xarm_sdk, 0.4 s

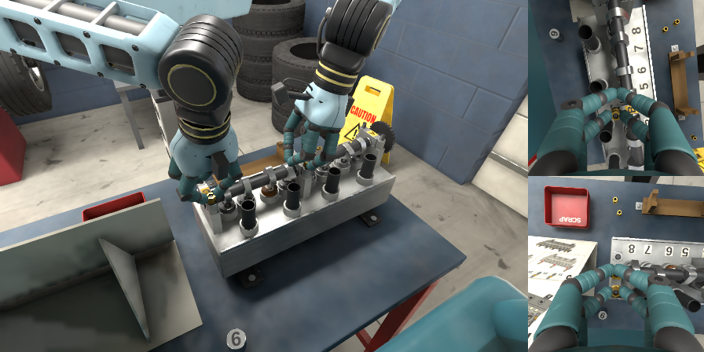R 461 -118 193, -29 -2 -96, -8 100 0, 0, tips 19 -8 129, 19 4 128, -19 12 131, -19 -12 130. L 474 51 192, -5 -29 -96, -99 17 0, 0, tips 19 7 129, 19 -5 128, -19 -12 130, -19 12 131. Base. Camera 800 -191 509, -66 35 -66, 47 89 0
right.set_servo_cartesian([461.3, -117.8, 193.1, 179.9, -17.1, -175.3])
right.set_gripper_position(0)
right.move_thumb(18.6, -8.0, 128.7)
right.move_index(18.6, 3.8, 127.7)
right.move_middle(-18.6, 11.7, 130.6)
right.move_ring(-18.6, -12.3, 130.3)
left.set_servo_cartesian([473.7, 50.7, 192.3, -180.0, -16.9, -99.5])
left.set_gripper_position(0)
left.move_thumb(18.6, 6.5, 129.0)
left.move_index(18.6, -5.3, 127.9)
left.move_middle(-18.6, -12.3, 130.5)
left.move_ring(-18.6, 11.7, 130.7)
base.move(0.0, 0.0, 0.0)

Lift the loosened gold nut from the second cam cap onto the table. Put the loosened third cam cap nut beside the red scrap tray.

right.set_servo_cartesian([468.6, -129.8, 193.7, 179.9, -17.1, -123.9])
right.set_gripper_position(28)
right.move_thumb(18.6, -11.2, 129.7)
right.move_index(18.6, 8.3, 129.8)
right.move_middle(-18.6, 8.7, 129.6)
right.move_ring(-18.6, -9.3, 129.4)
left.set_servo_cartesian([487.2, 54.9, 192.7, -180.2, -17.1, -48.0])
left.set_gripper_position(19)
left.move_thumb(18.6, 9.5, 129.9)
left.move_index(18.6, -9.3, 129.8)
left.move_middle(-18.6, -10.1, 129.4)
left.move_ring(-18.6, 8.8, 129.7)
base.move(-0.1, 0.0, 0.0)
